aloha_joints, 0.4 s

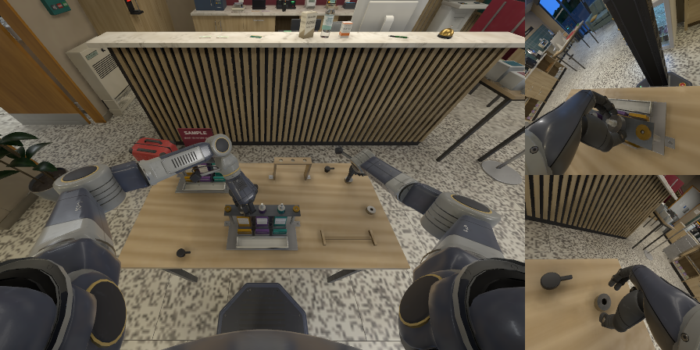R joints 44 66 -99 46 39 -49 73, 632 -433 44, 0 1 -100, 71 -71 0, 54, tips 15 12 124, 24 81 125, 6 81 125, -10 40 66, -21 39 59. L joints 30 72 -95 78 111 -83 -95, 406 71 152, 0 0 -100, 76 65 0, 32, tips 23 -24 124, 23 -72 125, 5 -69 125, -10 -43 56, -22 -42 51. Torso joints 647. Base. Head 0 52. Camera 110 -1 721, 61 0 -79, 0 -100 0
[0.532, 1.263, -1.654, 1.354, 1.935, -1.454, -1.662, 0.33, 0.023, -0.024, 0.124, 0.023, -0.072, 0.125, 0.005, -0.069, 0.125, -0.010, -0.043, 0.056, -0.022, -0.042, 0.051, 0.773, 1.145, -1.727, 0.810, 0.680, -0.850, 1.272, 0.56, 0.015, 0.012, 0.124, 0.024, 0.081, 0.125, 0.006, 0.081, 0.125, -0.010, 0.040, 0.066, -0.021, 0.039, 0.059, 0.647, 0.000, 0.000, 0.000, 0.001, 0.907]

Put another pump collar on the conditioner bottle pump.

[0.535, 1.337, -1.613, 1.394, 1.994, -1.500, -1.617, 0.44, 0.016, -0.018, 0.124, 0.024, -0.074, 0.126, 0.006, -0.075, 0.126, -0.010, -0.041, 0.063, -0.021, -0.040, 0.057, 0.774, 1.146, -1.727, 0.811, 0.681, -0.851, 1.272, 0.56, 0.015, 0.012, 0.124, 0.024, 0.081, 0.125, 0.006, 0.081, 0.125, -0.010, 0.040, 0.065, -0.022, 0.039, 0.059, 0.646, 0.000, 0.000, 0.000, 0.001, 0.907]
